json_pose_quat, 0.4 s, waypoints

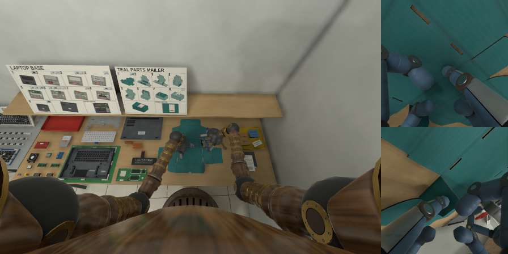R 568 -103 54, 1 64 -77, 0 77 64, 16, tips 0 -2 180, 34 0 132, 0 34 132, -34 0 132. L 527 58 26, 14 -11 -98, 3 99 -11, 22, tips 0 8 182, 34 0 132, 0 -34 132, -34 0 132. Base. Head 0 60. Camera 100 -1 1108, 50 0 -87, 0 -100 0
{"right": {"position": [0.568, -0.103, 0.054], "rotation": [0.005, 0.005, 0.940, 0.341], "gripper": 0.016, "thumb": [0.000, -0.002, 0.180], "index": [0.034, 0.000, 0.132], "middle": [0.000, 0.034, 0.132], "ring": [-0.034, 0.000, 0.132]}, "left": {"position": [0.527, 0.058, 0.026], "rotation": [0.071, 0.010, 0.996, -0.055], "gripper": 0.022, "thumb": [0.000, 0.008, 0.182], "index": [0.034, 0.000, 0.132], "middle": [0.000, -0.034, 0.132], "ring": [-0.034, 0.000, 0.132]}, "base": [0.000, 0.000, 0.000], "head": [0.001, 1.050]}

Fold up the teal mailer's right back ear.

{"right": {"position": [0.538, -0.157, 0.054], "rotation": [0.002, 0.006, 0.954, 0.301], "gripper": 0.015, "thumb": [0.000, 0.000, 0.179], "index": [0.033, 0.000, 0.134], "ring": [-0.033, 0.000, 0.134]}, "left": {"position": [0.513, 0.021, 0.030], "rotation": [0.054, 0.009, 0.991, -0.119], "gripper": 0.036, "thumb": [0.000, 0.021, 0.187], "middle": [0.000, -0.035, 0.132], "ring": [-0.035, 0.000, 0.133]}, "head": [-0.001, 1.049]}
